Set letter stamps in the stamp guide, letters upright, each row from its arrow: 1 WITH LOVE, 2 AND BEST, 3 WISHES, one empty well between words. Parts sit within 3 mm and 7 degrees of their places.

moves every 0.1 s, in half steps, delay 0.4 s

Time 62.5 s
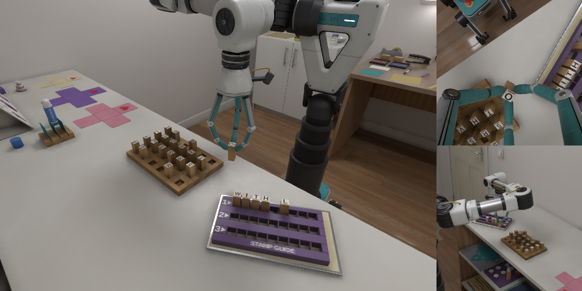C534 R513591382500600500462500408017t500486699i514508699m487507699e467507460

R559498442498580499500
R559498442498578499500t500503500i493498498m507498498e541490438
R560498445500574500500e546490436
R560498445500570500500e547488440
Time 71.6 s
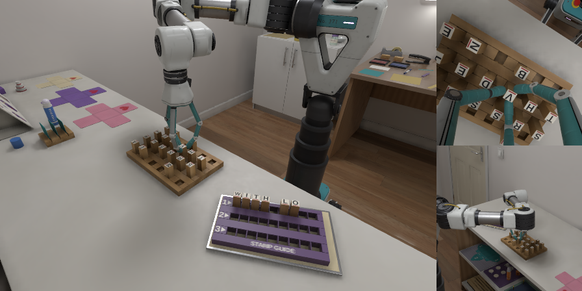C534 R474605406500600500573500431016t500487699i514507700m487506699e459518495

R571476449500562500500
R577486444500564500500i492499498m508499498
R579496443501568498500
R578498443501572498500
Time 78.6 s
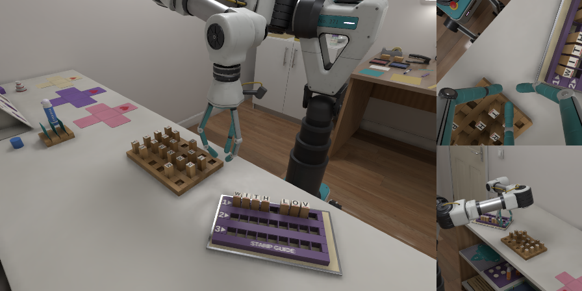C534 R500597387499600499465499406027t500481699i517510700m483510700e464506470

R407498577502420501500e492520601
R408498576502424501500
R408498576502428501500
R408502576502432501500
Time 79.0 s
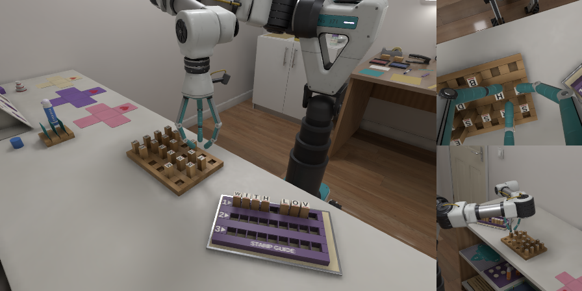C534 R484597400499600499514499401027t500481699i517510700m483510700e460510488

R417510566502440501500
R436524554502450501500
R460526537502462501500
R479520518
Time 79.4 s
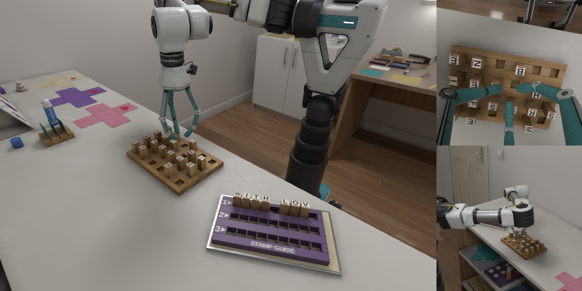C534 R468597412500600499554499416027t500481699i517510700m483510700e460513504

hold
hold
hold
hold
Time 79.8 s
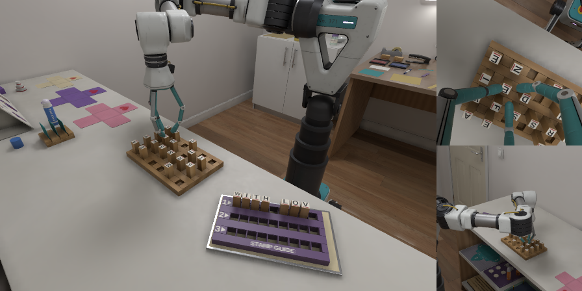C534 R459601420501600500572500431027t500481699i517510700m483510700e461517511

R504496501
hold
R504494499
hold
R504496499
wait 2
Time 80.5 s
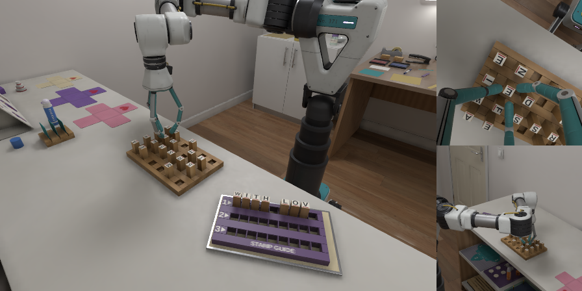C534 R459602420500600500573500432027t500481699i517510700m483510700e461517511

R504508501
R504518501e499504502
R504526501e499506502
R503524499e499504502
R503516499
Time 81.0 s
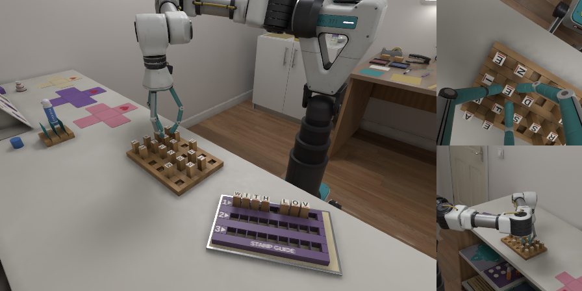C534 R459602420500600500573500432027t500481699i517510700m483510700e461517511

hold
hold
hold
hold
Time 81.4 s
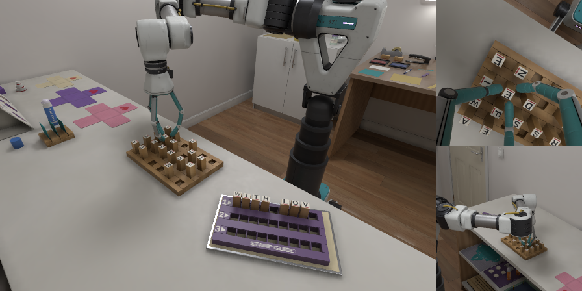C534 R459606420500600500573500432027t500481699i517510700m483510700e460517510

Rt500504500i494497499m505497499
hold
Rt500504500i495497500m505498500
Rt500501500i499500500m501500500
Rt500504499i494497498m506497498
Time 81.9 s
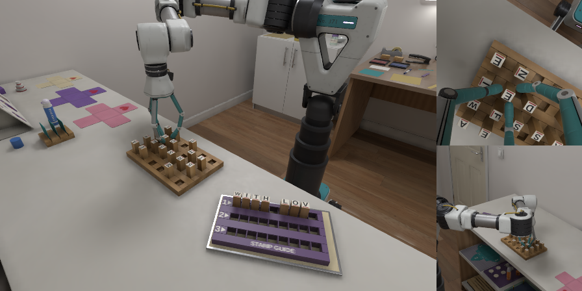C534 R459607420500600500573500432024t500482699i516509700m484509700e460517510

hold
R504482501500502500500t500504499i493496498m506497498
R504456501500504500500m506497498
R510428495499512502500
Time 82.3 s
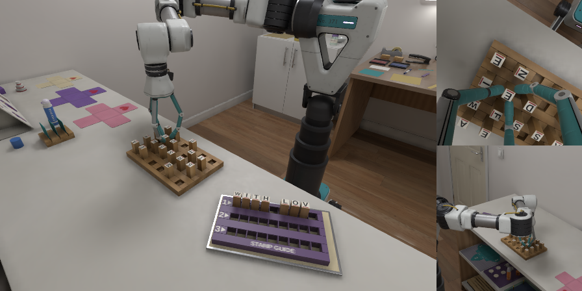C534 R459606420500600500573500432020t500484700i514508700m486508700e460517510

R522412485500526500500
R543420468500542500500e501466473
R569444450500552500500e498466453
R586470437500558500500e497470431
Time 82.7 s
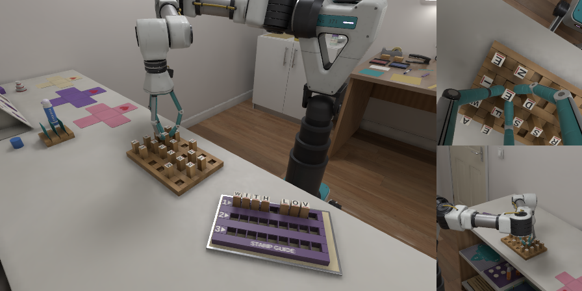C534 R459601420500600500571500430018t500485699i513507700m486507699e461516511

R597486428500562500500e498472423
R600494427500568500500e500474415
R600496427500572500500i493498498e503476412
R600498427499574497500e509476410
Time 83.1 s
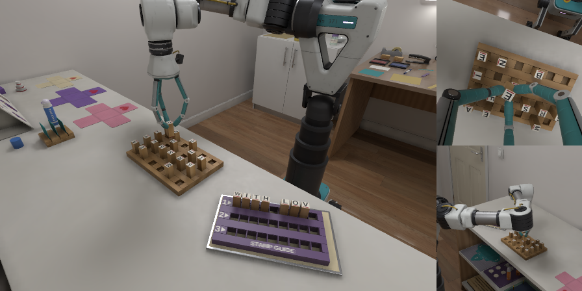C534 R468591413500600500550500414018t500485699i513507700m486507699e460510504

R600498427499576497500e512480407
R598498426498580499500e517480404
R600498427498582499500e521480404
R599498429500582500500
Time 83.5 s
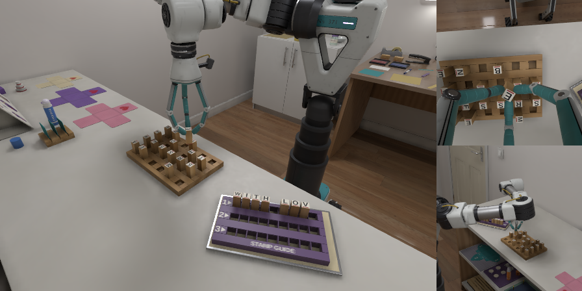C534 R484590401499600500513500401018t500485699i513508700m486507699e461505488

R599498429498582499500
R600498427498582499500
R600498427498582499500e542484405
R600498427498582499500e551478403
